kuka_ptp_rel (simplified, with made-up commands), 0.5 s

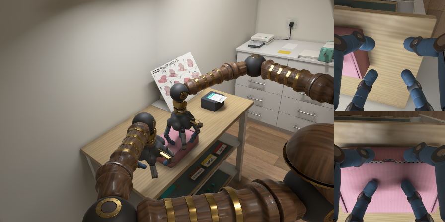R joints 23 90 -93 95 88 -87 25, 686 0 888, 1 0 -100, 68 73 1, 72, tips 0 -46 179, 45 0 179, 1 45 178, -46 0 178. L joints 60 99 -95 117 93 -66 15, 652 228 931, 18 -20 -96, -72 64 -27, 72, tips 0 46 179, 46 0 179, 0 -46 179, -46 0 179. Torso joints 220. Base. Camera 57 703 1683, 60 -59 -54, -74 -67 -10

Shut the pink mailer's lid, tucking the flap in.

R: PTP_REL {A1 2.13, A2 2.46, A3 1.07, A4 4.88, A5 -1.03, A6 0.09, A7 3.16}
R: GRIP(50.8)
R: SET_thumb({thumb_x 0.0, thumb_y 13.2, thumb_z 0.1})
R: SET_index({index_x -12.6, index_y -0.5, index_z 0.4})
R: SET_middle({middle_x 1.1, middle_y -14.7, middle_z 0.1})
R: SET_ring({ring_x 13.3, ring_y 0.7, ring_z 0.8})
L: PTP_REL {A1 0.11, A2 0.17, A3 0.20, A4 0.20, A5 0.13, A6 -0.07, A7 0.10}
L: GRIP(72.2)
SET_torso({t1 -1.5})
